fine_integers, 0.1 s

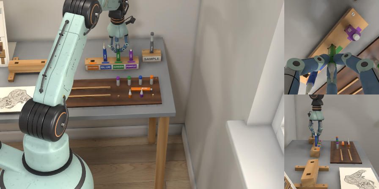R 600 67 907, 0 1 -100, -78 -62 -1, 9, tips 0 -12 145, 11 6 146, -11 7 146. Base. Camera -658 -606 2015, 65 29 -70, 41 -91 1
59952,6657,90692,-28204,13645,90,892,0,-1218,14535,1056,602,14607,-1110,683,14581,0,0,0

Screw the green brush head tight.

59946,6654,90692,-25851,17812,149,0,0,-156,13961,-614,-65,13692,364,-136,13675,4,-2,1
